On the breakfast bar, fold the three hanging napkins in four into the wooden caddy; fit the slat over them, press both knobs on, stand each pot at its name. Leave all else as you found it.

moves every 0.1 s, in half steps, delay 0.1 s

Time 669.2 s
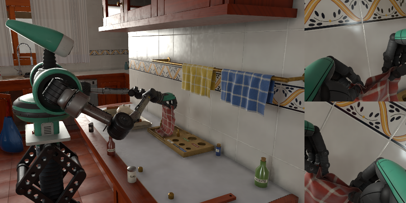C514 R529600626533583545568446550000t514544624i522553626m504550625r487547622l472549609e466593514 L519604645559570460420554474000t517447619i524441627m503448625r487451622l472449609e387581667

hold
R502500499
L499500503
hold
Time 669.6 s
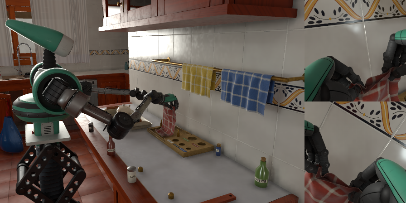C514 R530601627533583545567446550000t514544624i522553626m504550625r487547622l472549609e465593515 L520605646560569460420555475000t517447619i524441627m503448625r487451622l472449609e389580667

hold
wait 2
R504500499502500499500 L501502504
R507506502 L506506504500498500500
R515514507 L512512508502498499500
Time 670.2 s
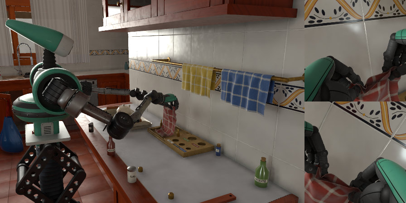C514 R531601627533582546567445549000t514544624i522553627m504550625r487547622l472549609e465593516 L521606646560569460420555474000t517447619i524441627m503448625r487451622l472449609e389580667

R521518509501500497500 L517518511504496499500
R524524512 L523524515506496498500
R526528514502500495500 L525528516508496499500
R528530513504500494500 L527530516509496497500
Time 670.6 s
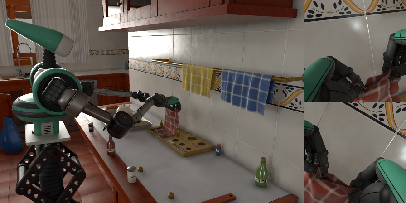C514 R535606629534582547567444549000t514544624i522553626m504550625r487547622l472549609e465593519 L525610649562570464421556474000t517447619i524441627m503448625r487451622l472449609e392581664

R526532514504500494500 L528530517509496497500
R526534514504502494500 L528534517509496497500
R526534514504502494500 L529536519511496494500
R524534512505502492500 L527540520511498494500
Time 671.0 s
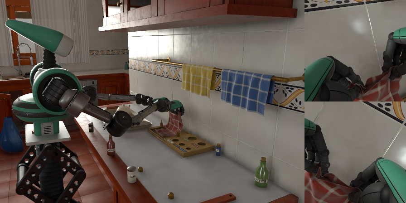C514 R541613633537579549565440547000t514544624i522553626m504550625r487547622l472549609e463594524 L531616652564571470423560476000t517447619i524441627m503448625r487451622l472449609e397587656

R519532510505500492500 L523540517513500495500
R508530504504498494500 L510532509515500494500
R496524495504494494500 L496524501516500492500
R475518486503490497500 L480516497518502491500
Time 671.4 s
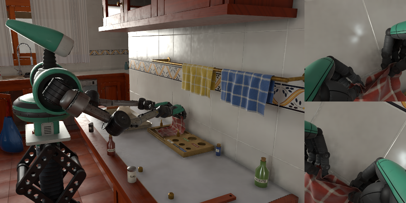C514 R544619635540575552561436546000t514544624i522553626m504550625r487547622l472549609e460595530 L534623654567570475425564483000t517447619i524441627m503448625r487451622l472449609e404593644

R462514478501486497500 L469512490519504493500
R459514475499484498500 L464510488518504496500
R461516474500484500500 L463512486514506497500
R463520475499486503500 L466514489510506498500
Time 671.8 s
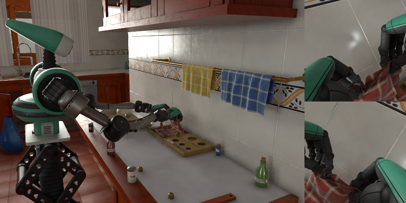C514 R536622631537574556555434551000t514544624i522554627m504550625r487547622l472549609e460598522 L529626651569570481428569493000t517447619i525441627m503448625r487451622l472449609e398599645

R466524478497486503500 L467516491508506499500e466516517
R469526480495488504500t506536479 L469516492508506499500
R471526479496490506500 L469520492507506502500
R471528479498492505500 L471522492505504502500
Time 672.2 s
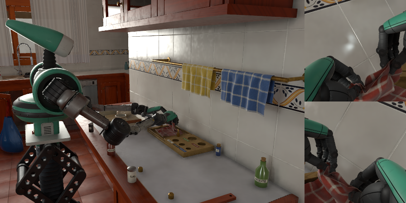C514 R529627628530576557552436557000t514544624i522554627m504551625r487547622l472549609e462599513 L522629648568571482428570501000t517447619i525441627m503448625r487451622l472449609e391603648

R473532480497492503500 L474524493505504502500
R477532483 L477526496503504503500
R484528485496496501500 L482524498503502503500
R488522490496498501500 L485518501501500504500
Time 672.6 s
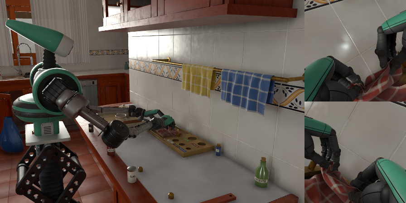C514 R524633625526577558551438560000t514545624i522555627m504551625r487547622l472549609e461600509 L517635646566573481427568505000t517447619i525441627m503448625r487451622l472449609e386606649

R495514491 L491510503
R497508493 L496504506
hold
hold
